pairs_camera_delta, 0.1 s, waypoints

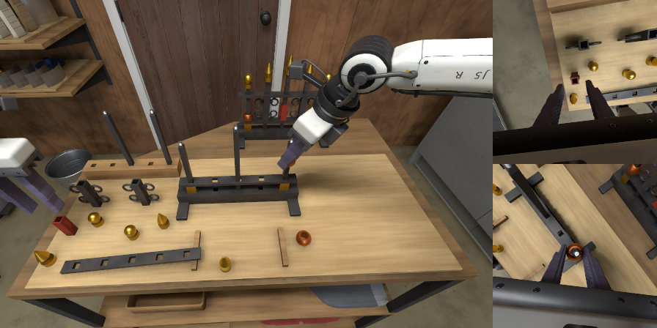R 101 -12 533, -26 49 83, 68 -52 51, 34. L -427 88 478, -1 69 72, 100 -3 3, 45. Base. Head -3 46. Camera 531, 0 -70 -72

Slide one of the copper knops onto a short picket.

R: position x=+0 y=+36 z=+36 rotation rx=+0.2 ry=+0.4 rz=+0.1 grip=-33 | L: position x=+0 y=+0 z=-1 rotation rx=+0.2 ry=+0.0 rz=-0.1 | base forward=+0 left=+0 turn_left=+0.0 | head pan=+0.2 tilt=+0.0
